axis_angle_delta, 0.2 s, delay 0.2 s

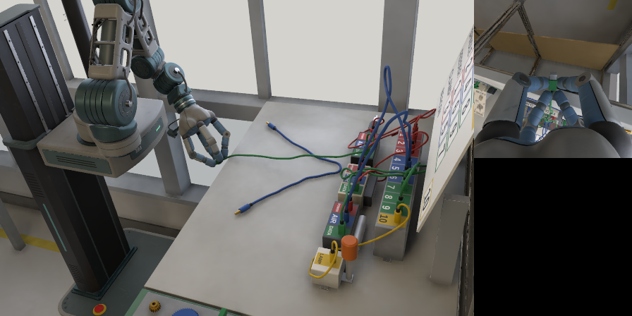R 389 45 851, 62 -33 -71, 64 74 21, 17, tips 0 -21 157, 21 0 157, 0 15 155, -16 0 155. Base. Camera 938 -900 1634, -37 72 -59, 92 38 -12

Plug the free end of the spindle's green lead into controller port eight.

position: -0.1 -0.4 -0.4; rotation: 0.84 0.46 0.29 15.8; gripper: 1.3; thumb: 0.0 0.4 -0.2; index: -0.5 0.0 -0.2; middle: 0.0 0.0 0.0; ring: 0.0 0.0 0.0
